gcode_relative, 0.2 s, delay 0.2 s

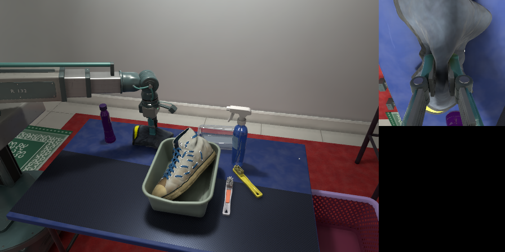R 570 296 65, 0 0 -100, 0 -100 0, 12. Camera 950 -634 812, -19 78 -59, 97 22 -2

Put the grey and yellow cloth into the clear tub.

G91 G1 X-10.0 Y11.6 Z-1.6 A0.0 B0.0 C0.0 S6.6
